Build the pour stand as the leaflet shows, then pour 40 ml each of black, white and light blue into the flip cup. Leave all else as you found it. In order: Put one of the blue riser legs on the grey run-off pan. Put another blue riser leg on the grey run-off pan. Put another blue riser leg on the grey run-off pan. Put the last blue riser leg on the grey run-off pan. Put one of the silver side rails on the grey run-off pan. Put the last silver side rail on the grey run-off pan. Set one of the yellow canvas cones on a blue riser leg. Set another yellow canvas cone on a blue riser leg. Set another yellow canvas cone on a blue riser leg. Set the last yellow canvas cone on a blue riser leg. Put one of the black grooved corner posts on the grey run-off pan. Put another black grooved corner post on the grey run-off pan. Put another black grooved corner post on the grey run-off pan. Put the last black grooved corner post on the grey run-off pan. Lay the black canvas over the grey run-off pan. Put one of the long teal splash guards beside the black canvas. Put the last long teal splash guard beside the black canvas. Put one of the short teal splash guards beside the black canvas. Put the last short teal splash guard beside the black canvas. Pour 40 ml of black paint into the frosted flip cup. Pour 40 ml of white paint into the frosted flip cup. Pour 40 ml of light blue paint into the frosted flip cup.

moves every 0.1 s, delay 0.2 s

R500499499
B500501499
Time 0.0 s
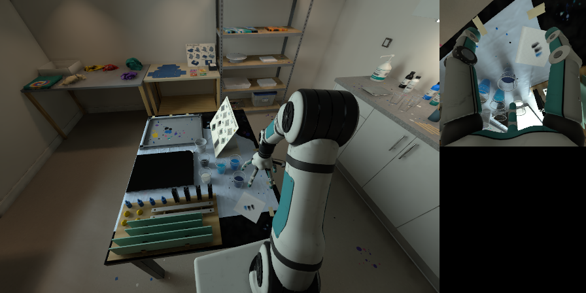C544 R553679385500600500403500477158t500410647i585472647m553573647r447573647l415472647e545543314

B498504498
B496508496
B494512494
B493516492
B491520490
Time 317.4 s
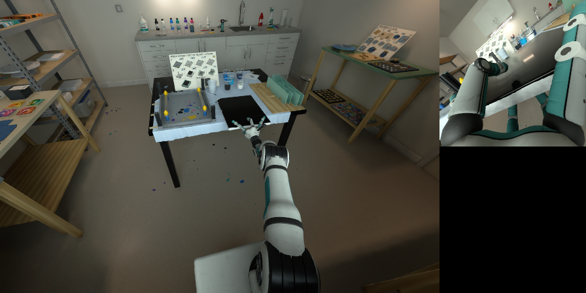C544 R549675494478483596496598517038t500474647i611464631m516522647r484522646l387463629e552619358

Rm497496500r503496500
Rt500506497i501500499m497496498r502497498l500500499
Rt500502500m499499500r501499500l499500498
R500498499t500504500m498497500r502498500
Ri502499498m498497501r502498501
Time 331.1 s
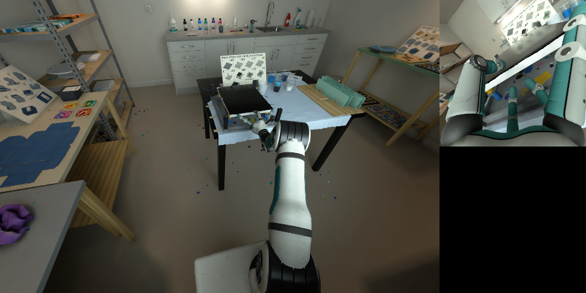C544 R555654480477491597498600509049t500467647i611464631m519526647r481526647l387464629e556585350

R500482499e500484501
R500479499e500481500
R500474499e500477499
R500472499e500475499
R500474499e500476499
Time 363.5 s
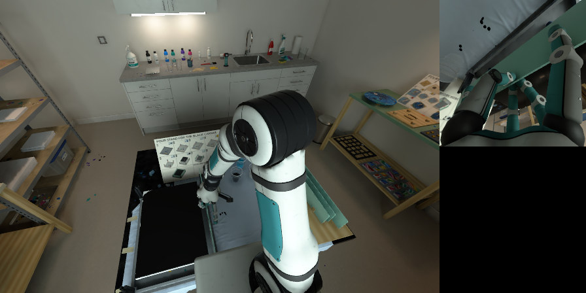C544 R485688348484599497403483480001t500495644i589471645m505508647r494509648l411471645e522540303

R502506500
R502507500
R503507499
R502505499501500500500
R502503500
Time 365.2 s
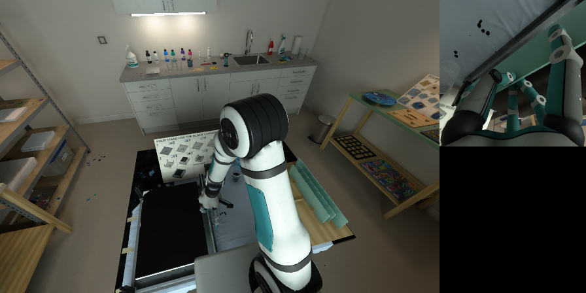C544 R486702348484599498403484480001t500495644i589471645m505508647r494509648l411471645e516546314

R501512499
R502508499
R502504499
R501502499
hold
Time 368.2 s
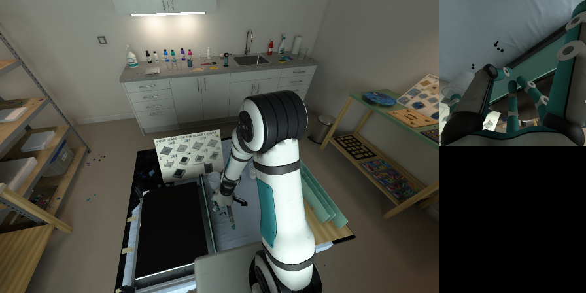C544 R505701351485599498403485480015t500485647i613464629m509513647r491513647l387463629e526544315

R556497508500500498500
R556497506500500497500
R556497503
R555497499500500498500
R556497497500500498500
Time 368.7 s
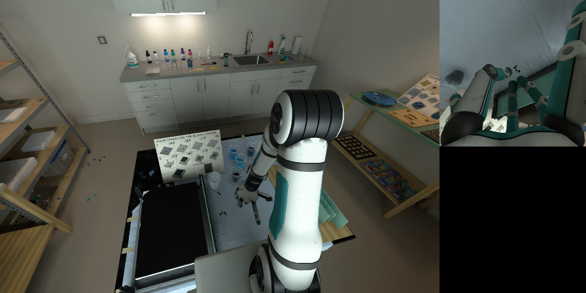C544 R534699355487599499403487479015t500485647i613464629m509513647r491513647l388463629e541543315

R556497497500500497500
R556497498500500497500
R555497500500499497500
R555497501
R556497503500500498500
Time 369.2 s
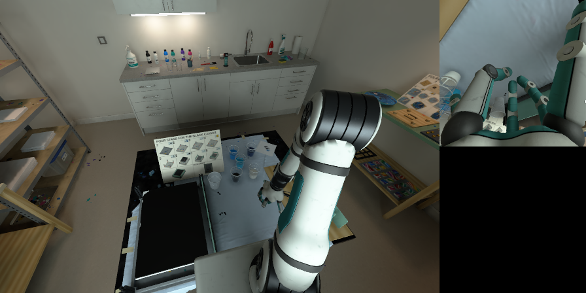C544 R563698355490600499403490479015t500485647i613464629m509513647r491513647l388463629e555544313

R556497504500500497500
R555497504
R555496504500500497500
R555496503
R555496504501500498500
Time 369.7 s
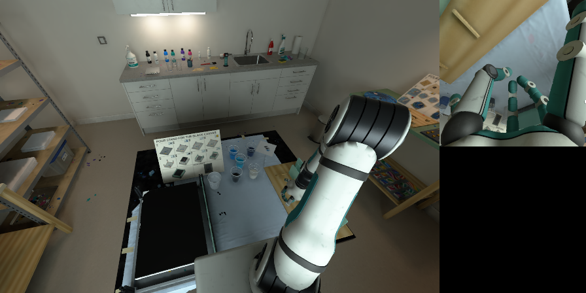C544 R592696356493600499403493478015t500485647i613464629m509513647r491513647l388463629e567547312

R554497504501499498500
R554497503500499497500
R554496503
R554496504500500498500
R554496504500500498500
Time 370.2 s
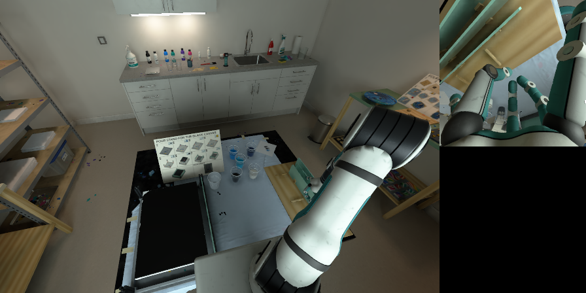C544 R621695359496600500403496477015t500485647i613464629m509513647r491513647l388463629e580553312

R553497503500500497500
R548502503
R540509502501500498500
R524513501
R509513500
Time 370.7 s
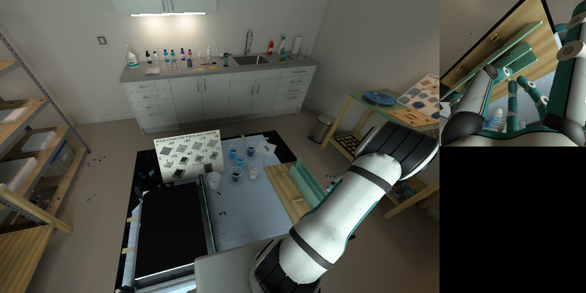C544 R650694361499600499403499477015t500485647i613464629m509513647r491513647l388463629e592563313

R500509500
R498505499
hold
R499500500
hold
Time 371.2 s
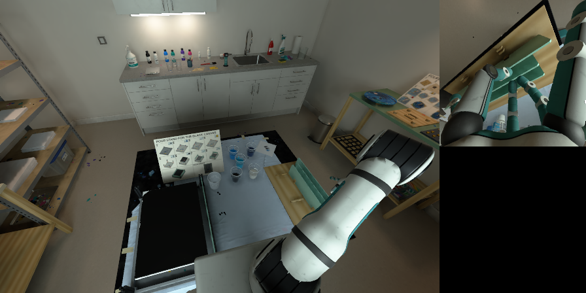C544 R656700361500600500403500477015t500485647i613464629m509513647r491513647l388463629e596569315

hold
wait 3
R498499499
hold
R498499499
hold
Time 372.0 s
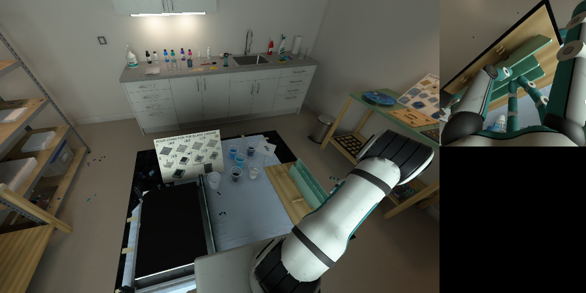C544 R656700362500600500403500477015t500485647i613464629m509513647r491513647l388463629e596569315

hold
R497501511
R493504524
R490508537
R489509543
R488509546
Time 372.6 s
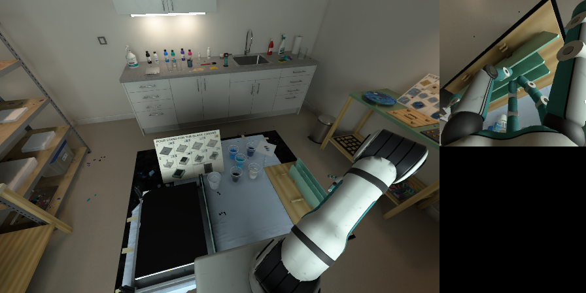C544 R655701365500600500403500477015t500485647i613464629m509513647r491513647l388463629e596571318

R488510543
R491515533500499500500
R494518521
R497518510
R499514502
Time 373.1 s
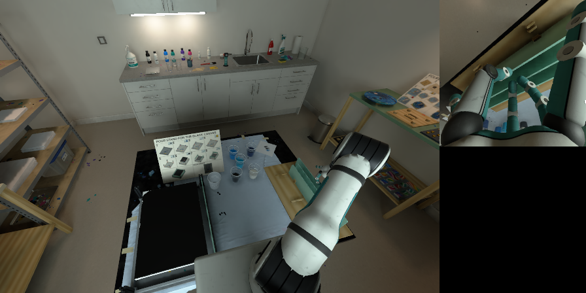C544 R649707388500600499403500477015t500485647i613464629m509513647r491513647l388463629e594583329

R500507499
hold
hold
Rt500502500m499499500r501498500
Rt500505500m497496500r503496500
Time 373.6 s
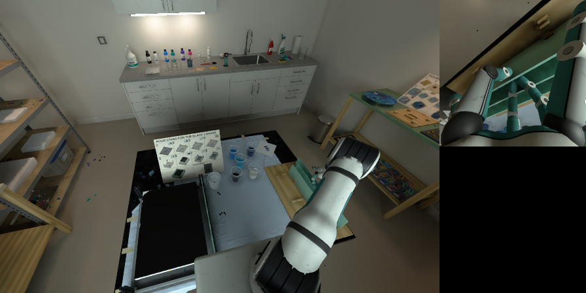C544 R648714391500600500403500476015t500485647i613464629m509513647r491513647l388463629e595588332

Rt500505500r504496500
Rt500505500m497496500r504495500
Rt500505500m496495500r504495500
Rt500505500m496495500r505494501
Rt500500499m495494501r501499498
Rt500511493i499500501m493492493r508490491l502501502
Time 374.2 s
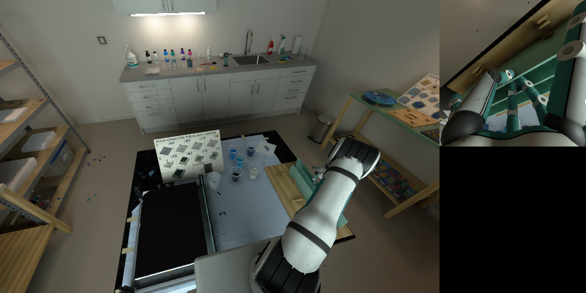C544 R648714391500600500403500476005t500491647i613464629m507509648r494508648l388463629e595588332

Rt500521485i496501503m488485485r513483484l505502504
Rt500527480i493502506m484480479r517479481l506502505
Rm484481481l506502505
Ri494502505l506502505
Ri494502505l506502505
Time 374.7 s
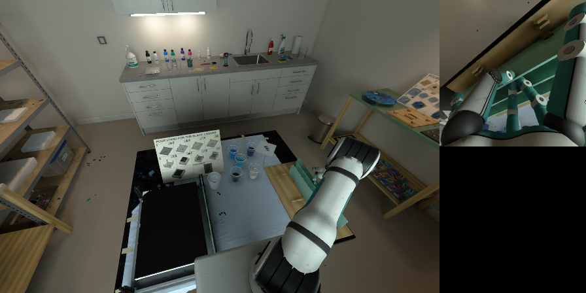C544 R648714391500600500403500476001t500493646i609465633m506507648r495507647l392465633e595588332

Ri494502505m485481482r515478481l506502504
Ri494502504l506502504
R499496499i498501502m485481483l506502504
R499483499i499500501l506502503
R499468499i498501501
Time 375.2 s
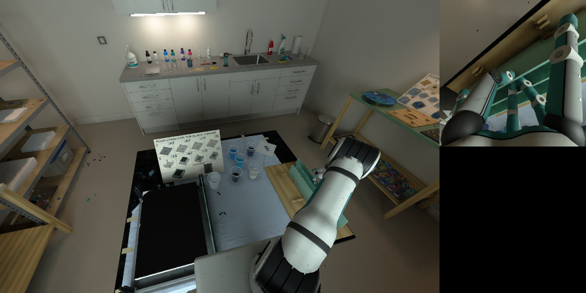C544 R648714391500600500403500476000t500493646i600467640m506507647r495507647l401468640e595588332

R500455499i499500500r516478481l503501502
R499450499i501500499l504502502
R499446499
R496448498l502501501
R482459494r516478480l501500500
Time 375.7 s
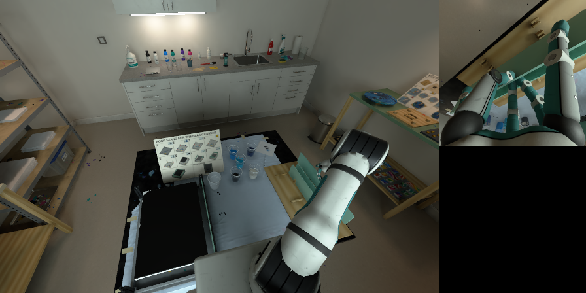C544 R648697391500600500403500476000t500493646i595469643m506507647r495507647l408470644e591578328

R464474490
R451487487m485482484
R446495486500500501500
R446499485
R446499485
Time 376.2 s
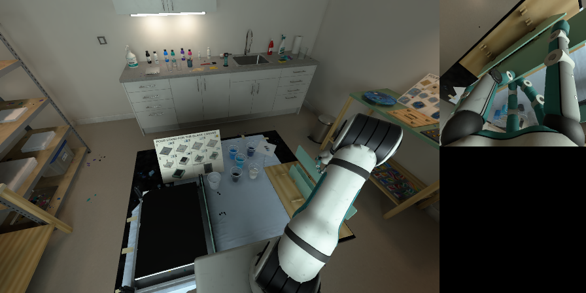C544 R635680388500600500403500476000t500493646i595469643m506507647r495507647l411471645e581561322

R445499485499500501500
R445499485
R445499485500500502500
R446498485m486483485r516477480
R446498485
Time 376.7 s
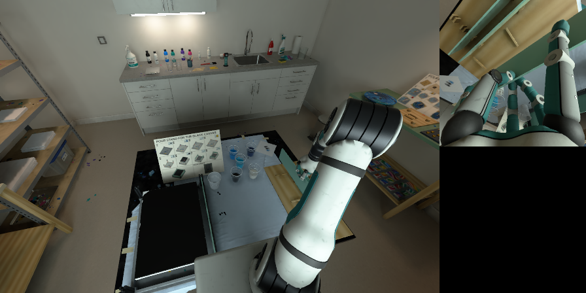C544 R607680381499600499403499476000t500493646i595469643m506507647r495507647l411471645e568549316

R446499485499500501500
R445499486
R446499486
R446499485500500502500
R446499485t501525481r516477479
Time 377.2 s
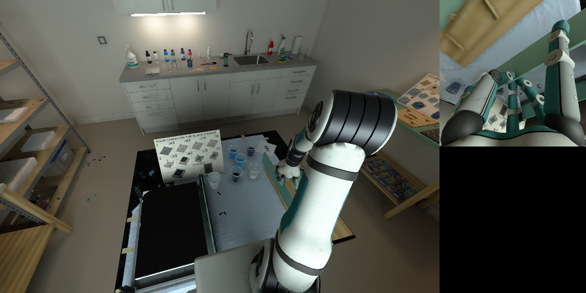C544 R578680373498600499403498477000t500493646i595469643m506507647r495507647l411471645e555542309

R446499486
R447499486
R447499486500500502500
R446499486t501525481m486484486r516476478
R446499486
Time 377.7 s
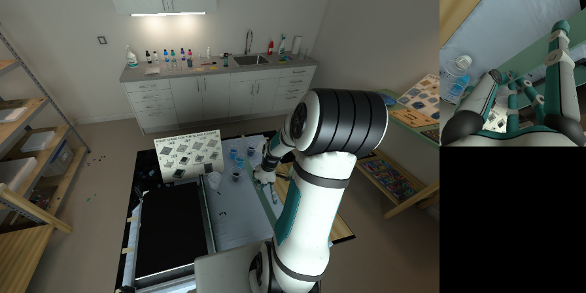C544 R549680366497600499403497477000t500493646i595469643m506507647r495507647l411471645e544538303

R446499486
R447499486499500502500
R447499485t501525481
R446499486t501525481r517476478
R446499486500500502500t501525481
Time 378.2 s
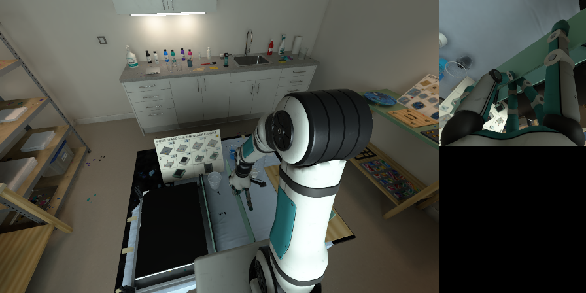C544 R520680358496600499403496477000t500493646i595469643m506507648r495507647l411471645e535536299

R446499487t501525481m486485487
R447499487t502525481
R446499487500501502500t502525481
R446499486t502525481
R446499486499500502500t502525481r517475477
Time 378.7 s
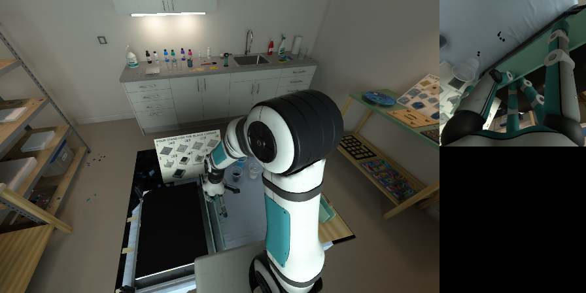C544 R492680351495600499403495477000t500493646i595469643m506507648r495507647l411471645e525537297

R447499487t502525481
R446499487t502525481
R446499487500500502500t502525481
R446499486t502525481
R446499486500500502500t502525481m487485487
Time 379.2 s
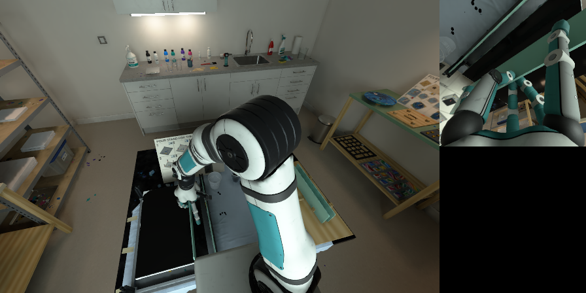C544 R463680343494600498403494477000t500493646i595469643m506507648r495507647l411471645e513540298

R446498486t502525481
R446498487499500502500t502525481
R447499487t502525481
R447499486t502525481
R447499485500500502500t502525481m487486488r517475476
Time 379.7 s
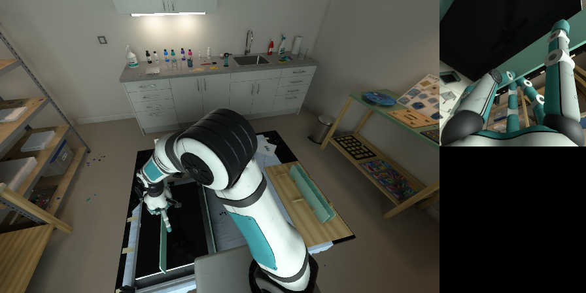C544 R434680336492600498403492477000t500493646i595469643m506507648r495507647l411471645e500546297

R447498486t502525481
R450498487t502525481
R455499488t502525481
R467501491t502525481
R481501494t502525481
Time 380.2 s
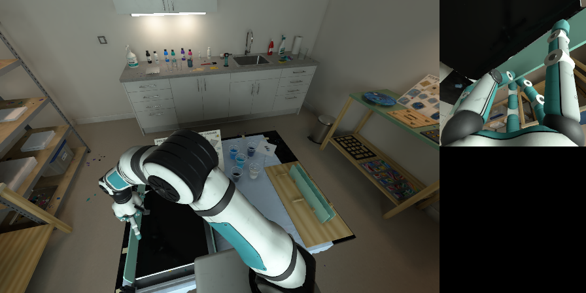C544 R406680329491600498403491478000t500493646i595469643m506507648r495507647l411471645e485556296

R493501497t502525481r517474476
R499501499t502525481
R501501499500500501500t503525481
Rt503525481
R501499499500500501500t503525481
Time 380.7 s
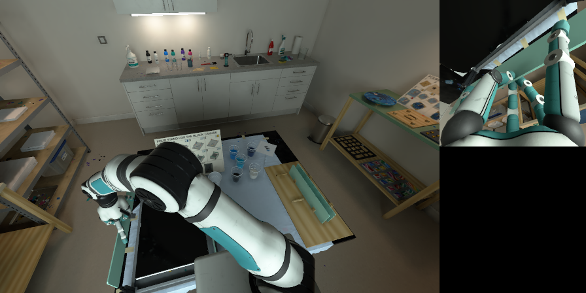C544 R396682326491600498403491478000t500493646i595469643m506507648r495507647l411471645e480561296

Rt503525481m487487489
R502498500t503525481r518474475
Rt503525481
Rt503525481
Rt503525481
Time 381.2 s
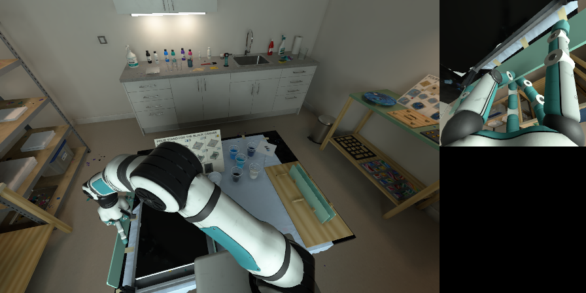C544 R395682326490599498403489478000t500493646i595469643m506507648r495507647l411471645e480561296

R502499499t503525481
R503499499t503525481
R503498499t503525481
Rt503525481
Rt503525481
Rt503525481r518473474
Rt503525481
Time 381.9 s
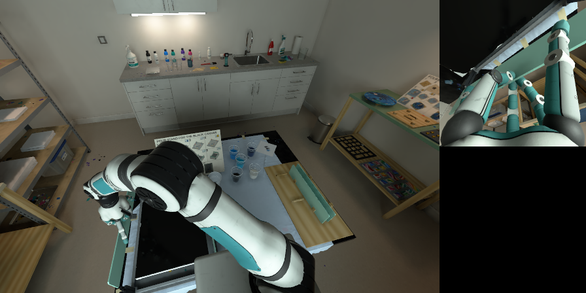C544 R396682326490599498403490478000t500493646i595469643m507507648r495507647l411471645e480560296

Rt503525480m488487489
Rt503525480
Rt503525481
Rt503525481
Rt504525481
Rt504525481
R502500499t504525481m488488490
R504502499500499500500t504525481
R505503500500498500500t504525481r518473473
R504502500t504525481
R503501500t504525481
